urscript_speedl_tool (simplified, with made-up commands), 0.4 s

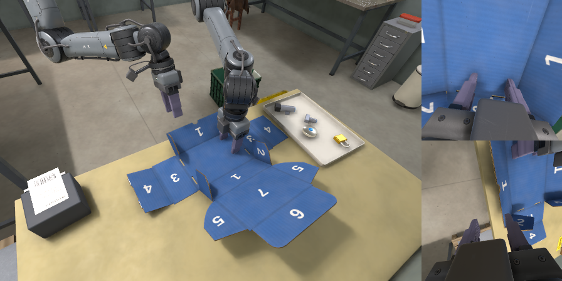R -97 464 515, 19 93 -30, 50 -36 -79, 50. L 84 541 453, 0 100 0, -54 0 84, 55. Base. Camera 555, 3 76 65, 100 -4 0

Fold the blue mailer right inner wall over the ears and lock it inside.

right: speedl(in_tool([-0.002, -0.008, -0.001, -0.04, 0.01, 0.00]), a=5)
right: rq_move(120)
left: speedl(in_tool([0.047, 0.086, -0.002, 0.00, 0.00, 0.00]), a=5)
left: rq_move(104)
set_base([-0.001, 0.000, 0.000])
